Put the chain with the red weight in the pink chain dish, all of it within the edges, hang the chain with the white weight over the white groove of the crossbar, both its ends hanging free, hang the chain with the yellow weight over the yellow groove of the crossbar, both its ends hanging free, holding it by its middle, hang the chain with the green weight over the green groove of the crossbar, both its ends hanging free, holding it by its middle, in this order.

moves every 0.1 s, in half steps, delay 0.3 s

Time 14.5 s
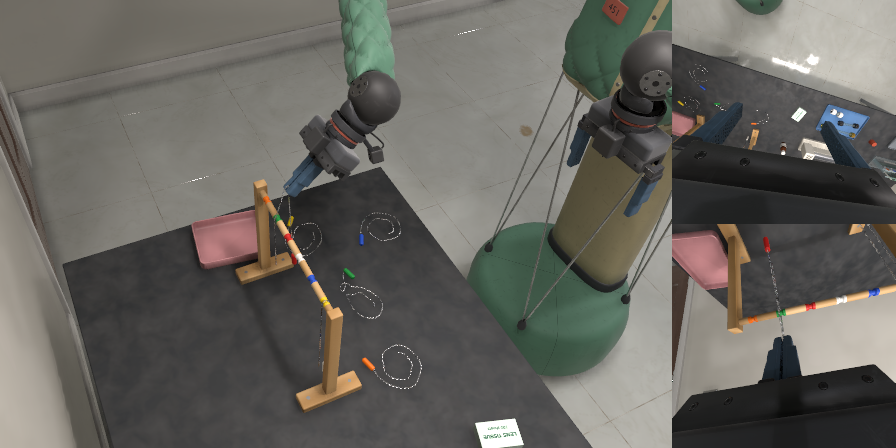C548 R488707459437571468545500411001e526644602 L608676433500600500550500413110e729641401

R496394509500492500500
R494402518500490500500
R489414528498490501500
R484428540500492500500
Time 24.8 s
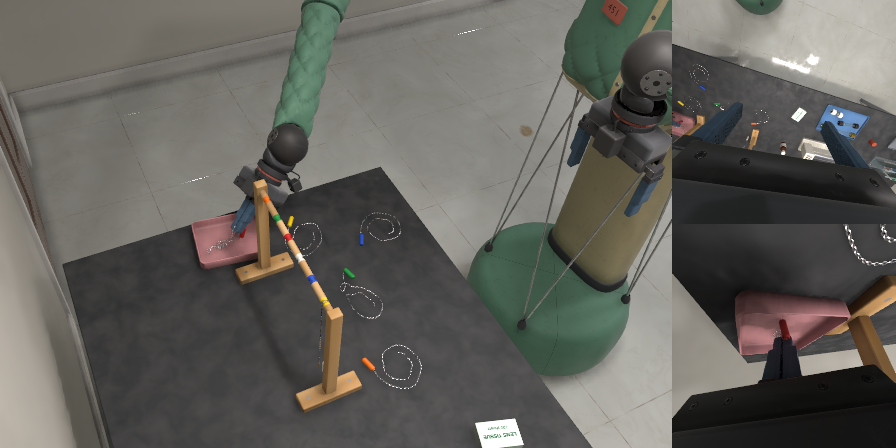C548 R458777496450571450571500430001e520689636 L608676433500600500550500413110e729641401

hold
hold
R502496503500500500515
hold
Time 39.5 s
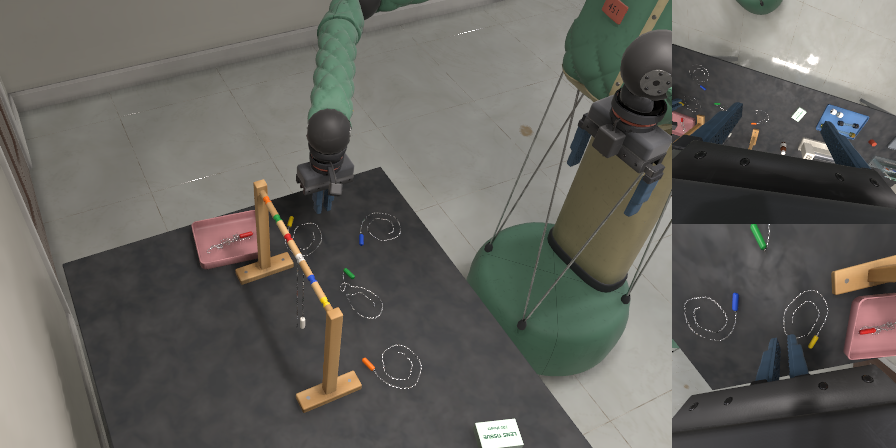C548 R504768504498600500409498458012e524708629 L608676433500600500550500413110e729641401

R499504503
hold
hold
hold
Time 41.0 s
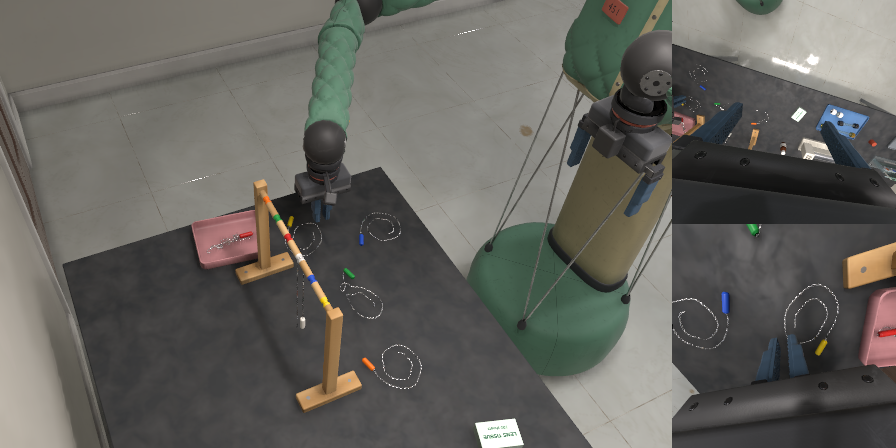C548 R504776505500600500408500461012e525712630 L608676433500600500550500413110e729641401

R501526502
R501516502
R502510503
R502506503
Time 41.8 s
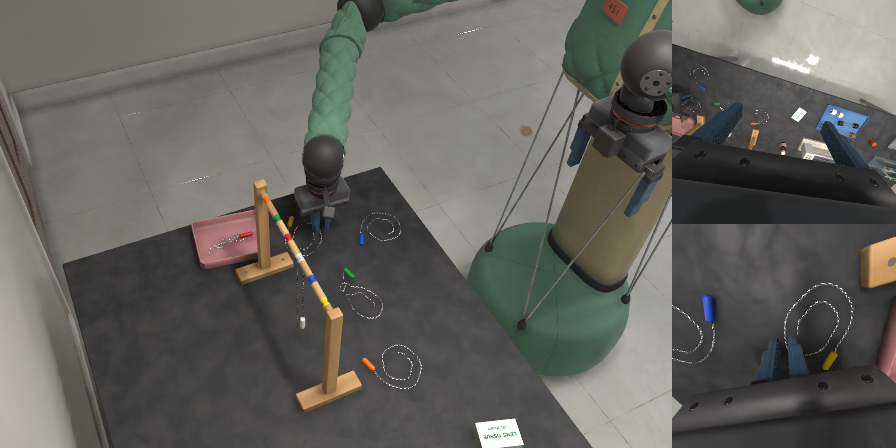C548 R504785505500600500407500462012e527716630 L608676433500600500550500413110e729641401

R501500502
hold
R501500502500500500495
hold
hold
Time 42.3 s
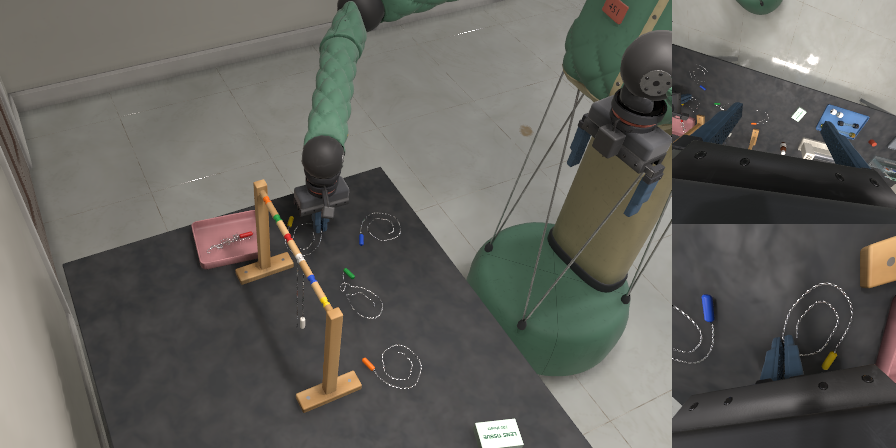C548 R503785505500600500407500462004e527716629 L608676433500600500550500413110e729641401

hold
R501496502
R501492502
R499480503500496500500
R496468505499494503500
R491456505500490504500
R489446505502488503500
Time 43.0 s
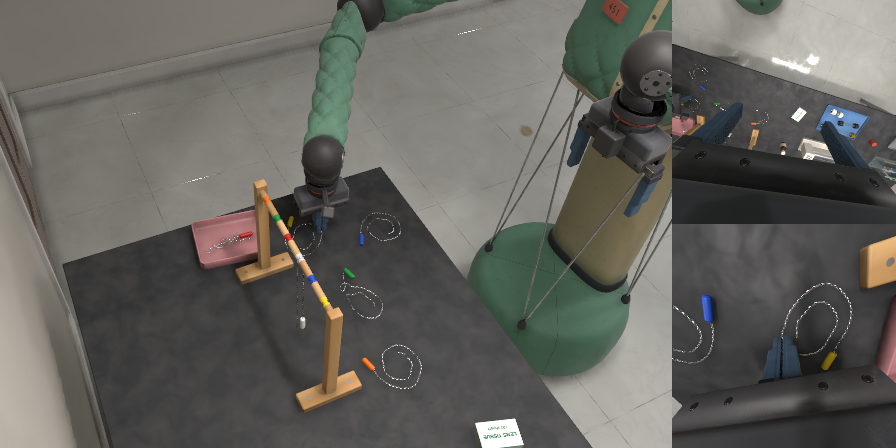C548 R503785505500600501407500462001e527716629 L608676433500600500550500413110e729641401

R486432504503484505500
R483422506502480508500
R481410507502474508500
R477402509503470510500
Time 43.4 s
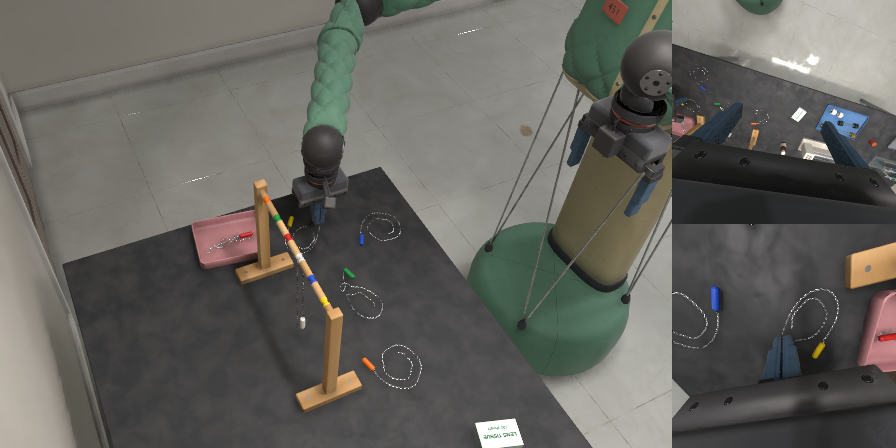C548 R502777506498600501410499456001e525712630 L608676433500600500550500413110e729641401

R479396508505468511500
R480394505505468511500
R484392500505466511500
R490400495505466511500
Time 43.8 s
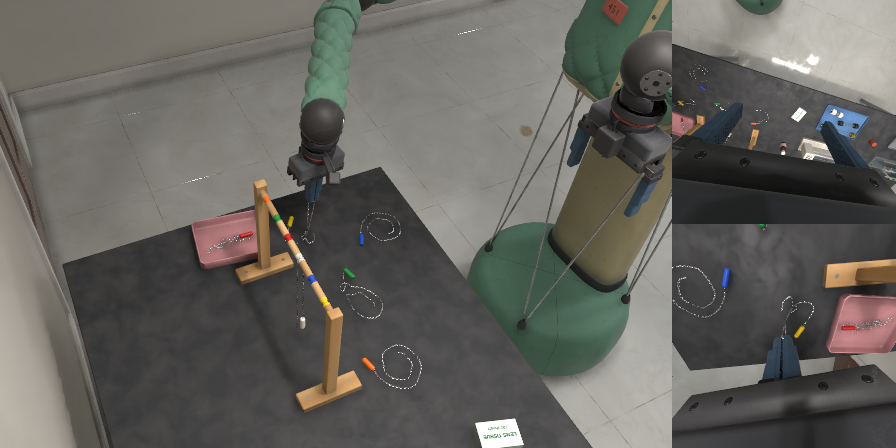C548 R497759507492600502420495441001e522701631 L608676433500600500550500413110e729641401

R497402483505466511500
R502412473505468511500
R509416462505468511500
R513420452503470510500
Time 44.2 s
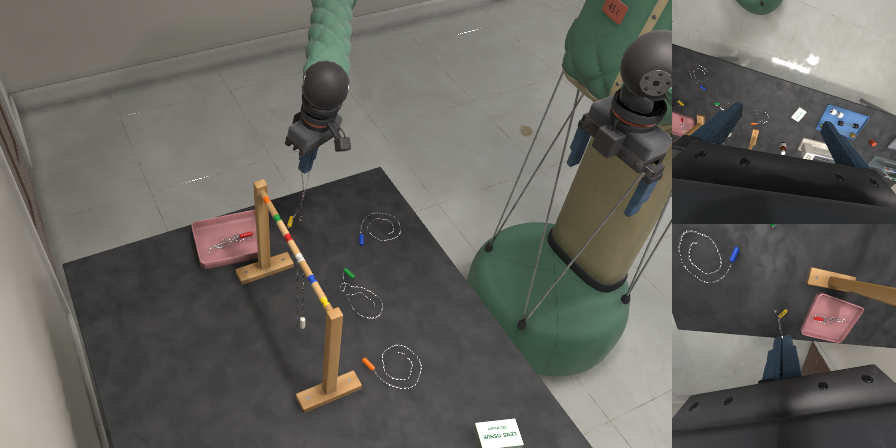C548 R494738506482598502438491422001e520688631 L608676433500600500550500413110e729641401

R518424440502470511500
R521430431502470511500
R526436423503472510500
R528438415503474510500
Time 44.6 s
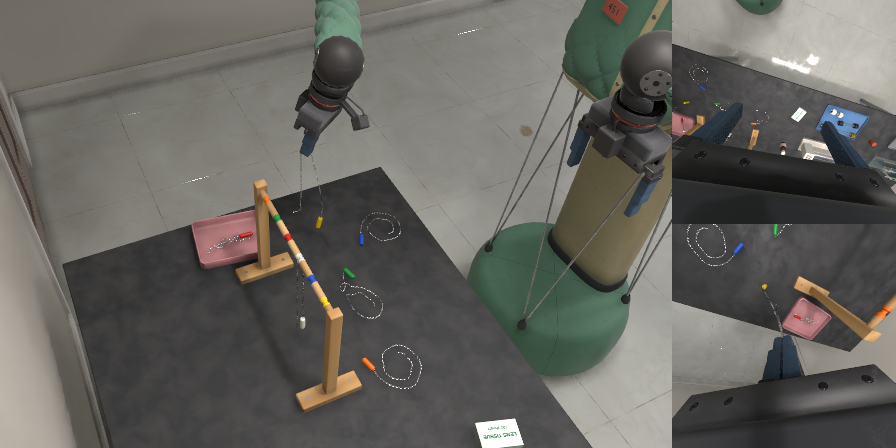C548 R495720498475597500458489410001e519678624 L608676433500600500550500413110e729641401

R531440411503474510500
R530440410502472511500
R529442412502472511500
R528440411502472511500
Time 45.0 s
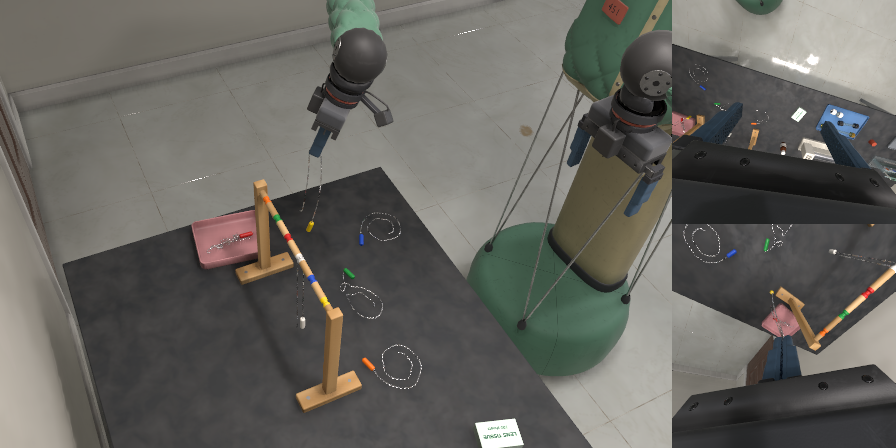C548 R500707481468595497478489403001e521669610 L608676433500600500550500413110e729641401

R528440411503472510500
R528440411503472510500
R529442412502472511500
R529442412502474511500
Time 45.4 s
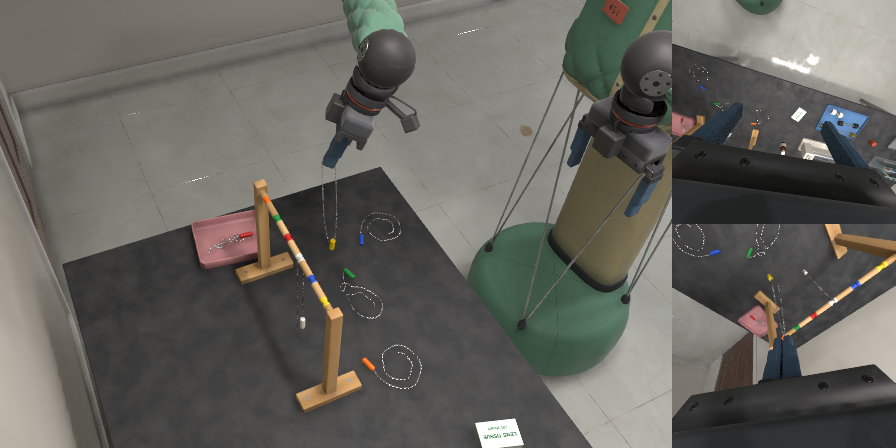C548 R506695462462592492499491400001e526660593 L608676433500600500550500413110e729641401

R527442413502474511500e554480404
R521446419501476509500
R514452423502478508500
R505458434501480506500
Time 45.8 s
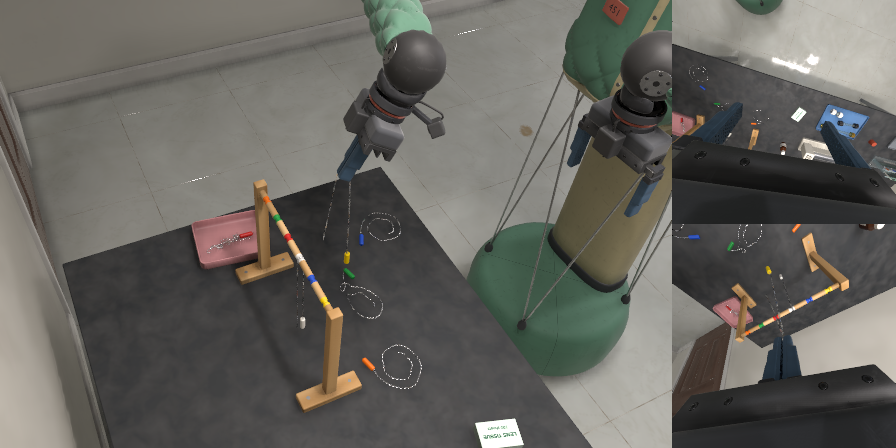C548 R511684442458590487519494402001e535651576 L608676433500600500550500413110e729641401

R500466439501482506500
R494472452499486505500
R493478462499490505500
R488482472499494503500
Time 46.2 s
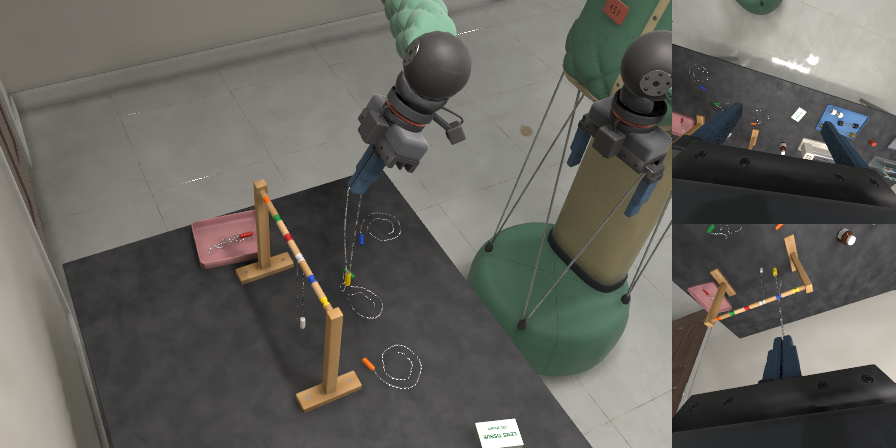C548 R514674425456588482535498406001e544646561 L608676433500600500550500413110e728641401

R488490479501496502500
R487496489
R489498497
R494496501
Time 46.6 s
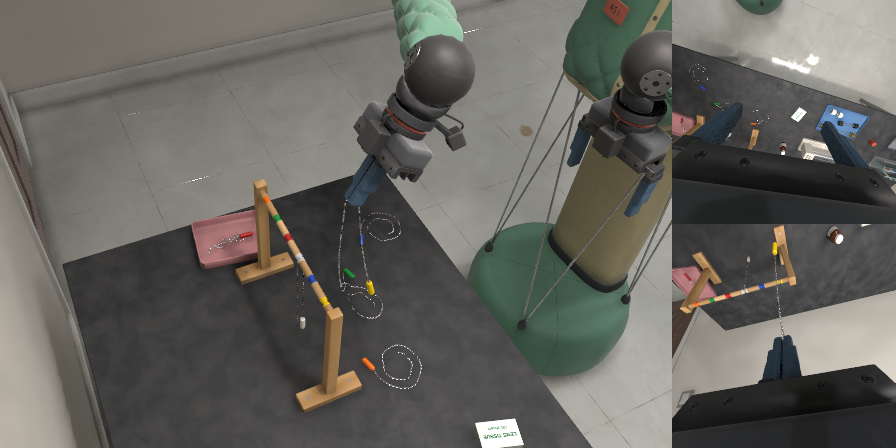C548 R512670415455587479543500410001e552644552 L608676433500600500550500413110e728641401

R498496504
R500496504498500501500
hold
hold
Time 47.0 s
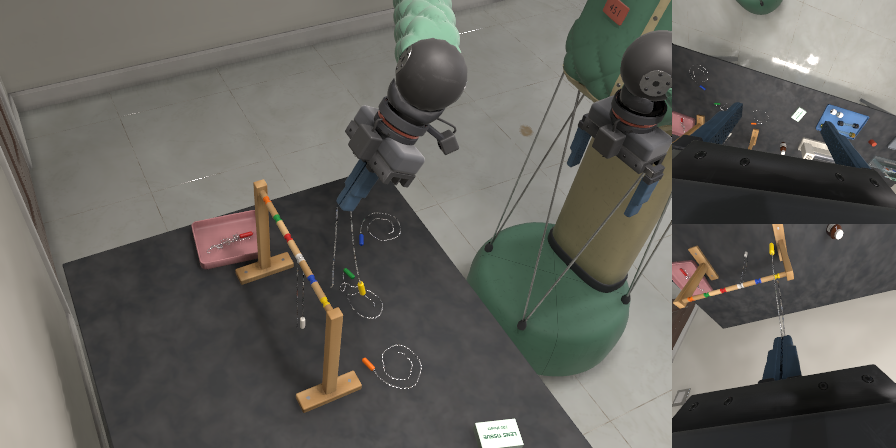C548 R510670413455587479543500410001e554644550 L608676433500600500550500413110e728641401

hold
R502498503
hold
hold
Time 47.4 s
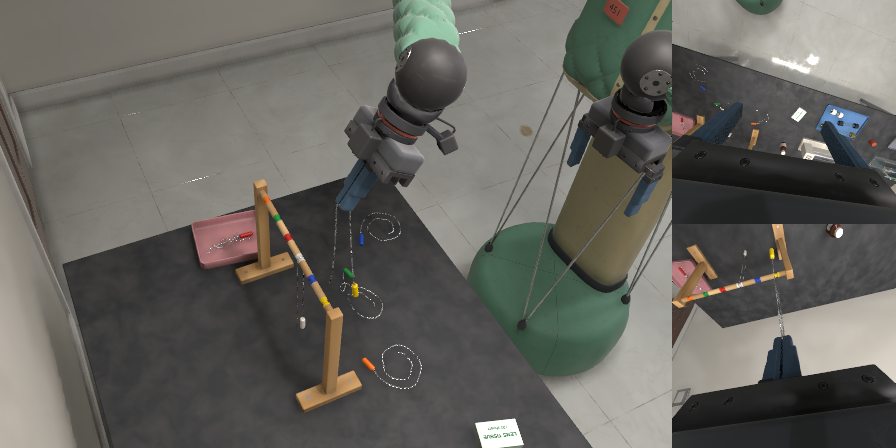C548 R509670413455587478543500410001e554644550 L608676433500600500550500413110e728641401

hold
hold
hold
hold
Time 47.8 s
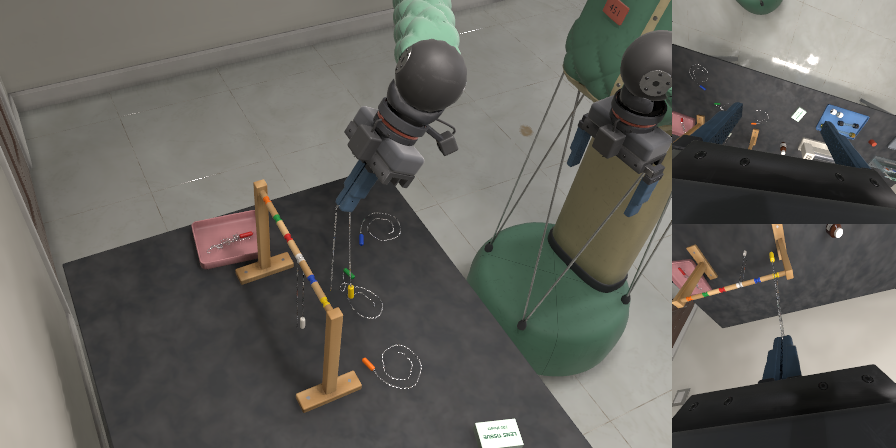C548 R509670413455587478543500410001e554644550 L608676433500600500550500413110e728641401

hold
hold
hold
hold
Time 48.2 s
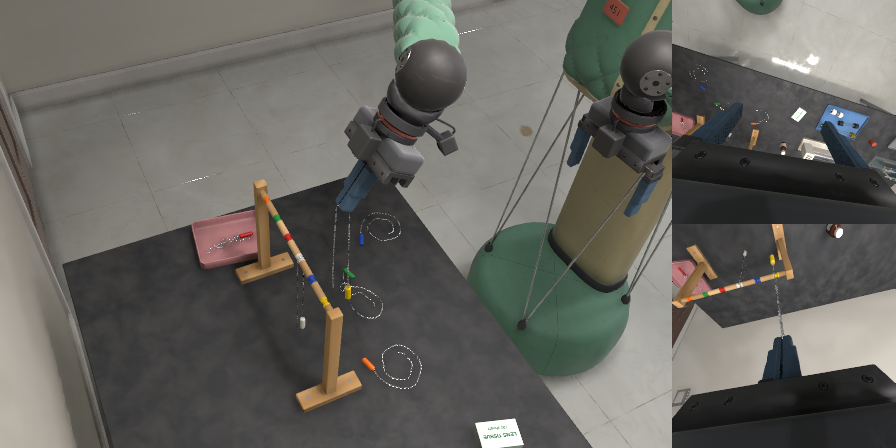C548 R509670413455587478543500410001e554644550 L608676433500600500550500413110e728641401

hold
hold
hold
hold
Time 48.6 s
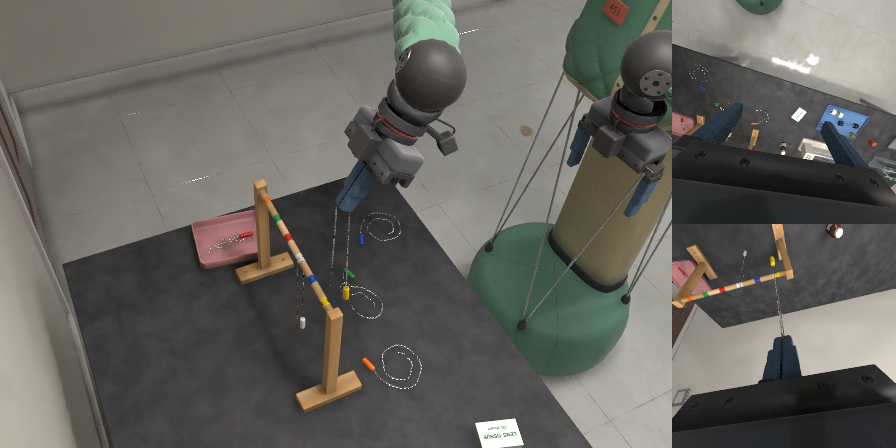C548 R509670413455587478543500410001e554644550 L608676433500600500550500413110e728641401

hold
hold
hold
hold
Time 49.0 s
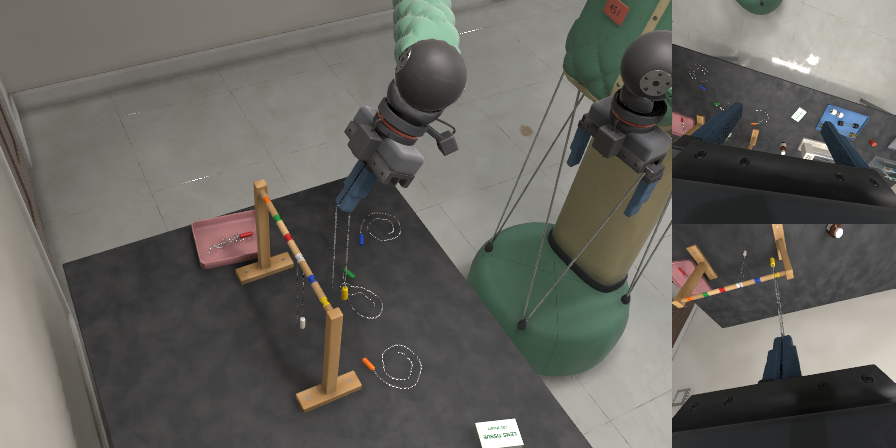C548 R509670413455587478543500410001e554644550 L608676433500600500550500413110e728641401

hold
hold
hold
hold
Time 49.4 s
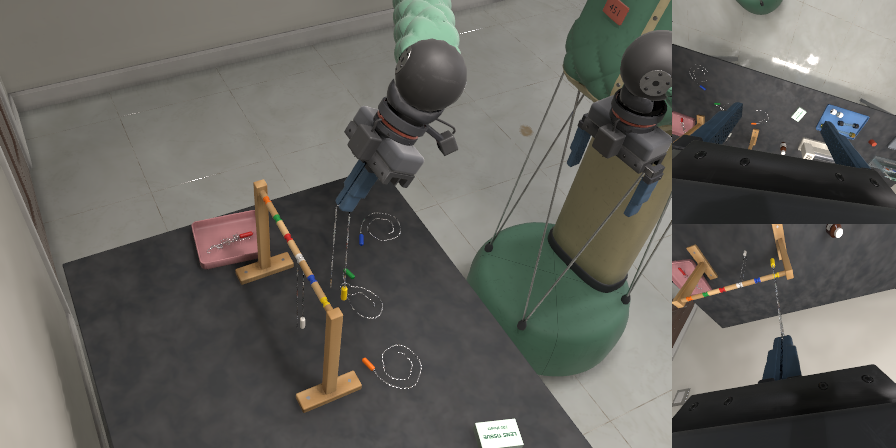C548 R509670413455587478543500410001e554644550 L608676433500600500550500413110e728641401

hold
R500496504
R499498503
R496502500
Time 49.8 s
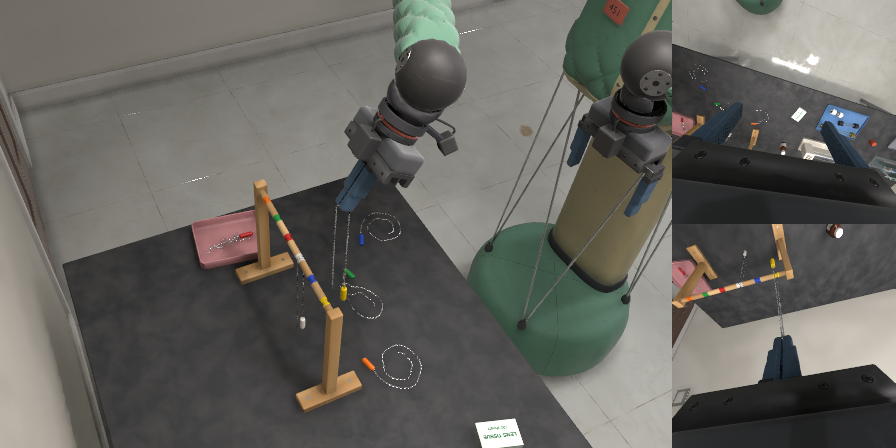C548 R509670413455587478543500410001e554644550 L608676433500600500550500413110e728641401

R493504500
R490508499
R488510500
R486516499
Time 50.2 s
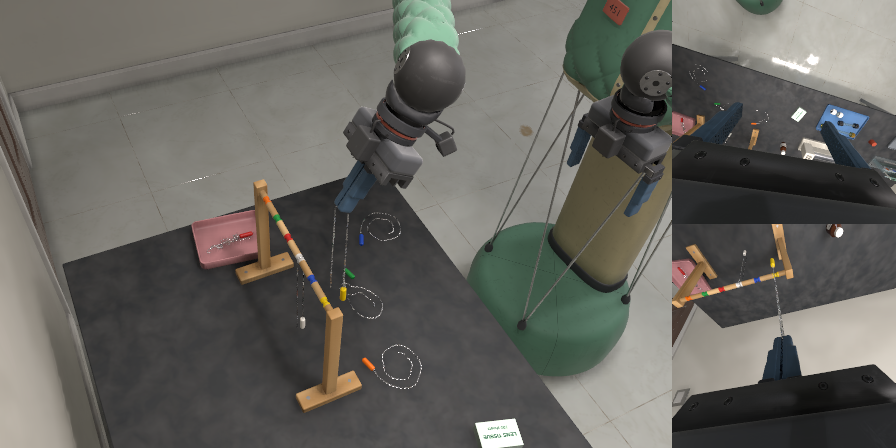C548 R509670413455587478543500410001e554644549 L608676433500600500550500413110e728641401

R487520498
R489530497
R490540499
R494552501
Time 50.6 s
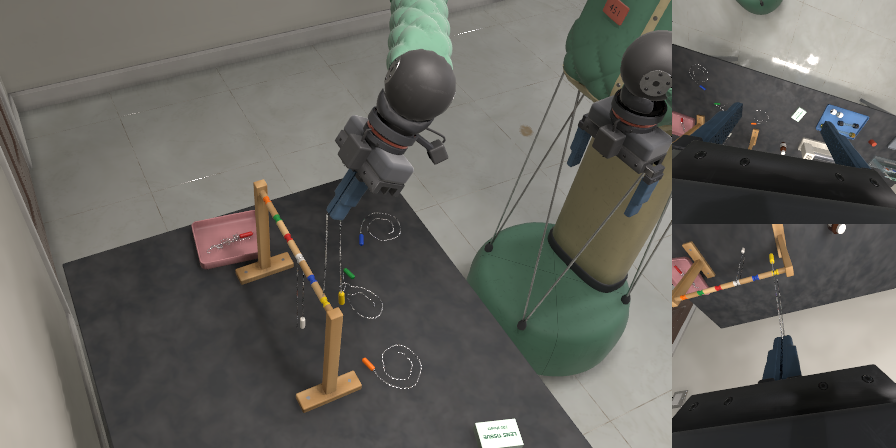C548 R506673411455587478543500410001e555646548 L608676433500600500550500413110e728641401

R497562502
R499570503
R500576504
R503582505
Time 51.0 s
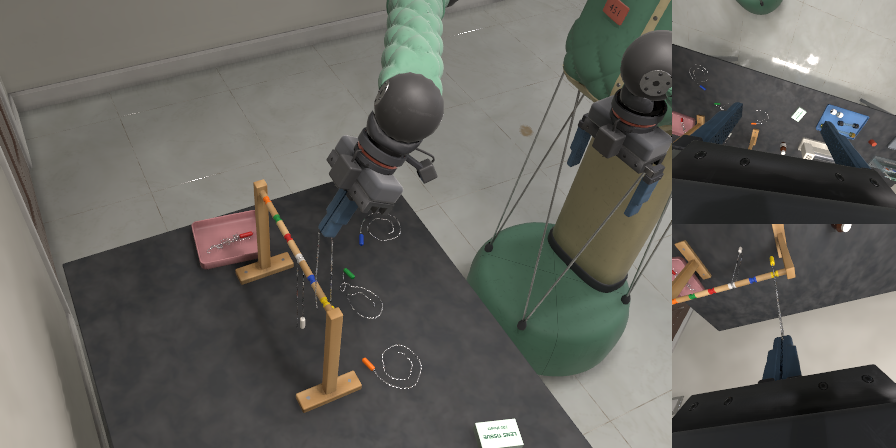C548 R504682410455587478543500410001e555650547 L608676433500600500550500413110e728641401

R503580505
R503578505e517562474
R502568503
R502558503
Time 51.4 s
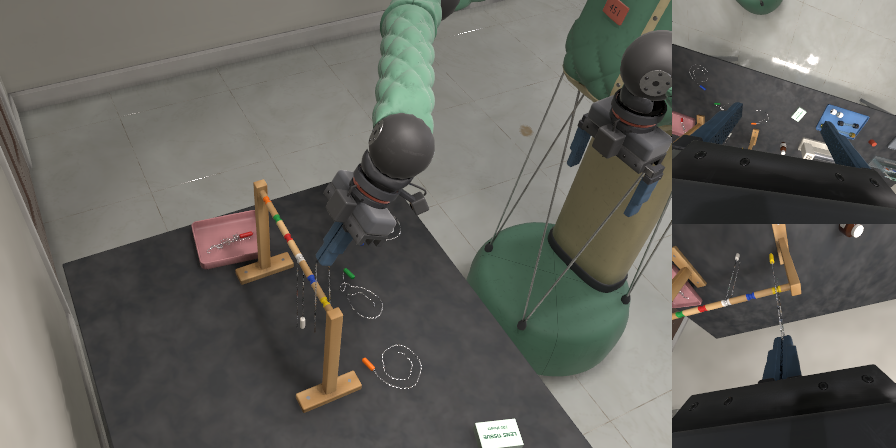C548 R503699410455586478543500410001e553658548 L608676433500600500550500413110e728641401

R502546503
R503532505
R503522505
R503512505
